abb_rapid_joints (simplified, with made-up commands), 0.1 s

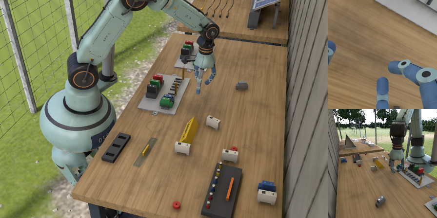R joints -49 22 99 -9 53 -51, 309 371 88, -1 -1 -100, -26 96 -1, 59, tips 0 -78 146, 15 9 147, -15 9 147. Torso joints 228. Base. Camera 926 -810 935, -46 65 -60, 82 57 0
MoveAbsJ [-49.4,22.3,99.1,-9.1,53.4,-50.7], v10, fine, tool0;
g_MoveTo 59.3;
Set_thumb [0.0,-77.8,146.3];
Set_index [15.1,9.1,146.9];
Set_middle [-15.0,9.1,147.1];
Set_torso [228.2];
Set_base [0.0,0.0,0.0];

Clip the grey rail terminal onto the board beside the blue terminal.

MoveAbsJ [-50.1,25.8,93.5,-9.4,55.0,-73.6], v300, fine, tool0;
g_MoveTo 59.1;
Set_thumb [0.0,-77.6,146.3];
Set_index [15.0,9.1,147.0];
Set_middle [-14.9,9.1,147.1];
Set_base [0.1,0.0,0.0];
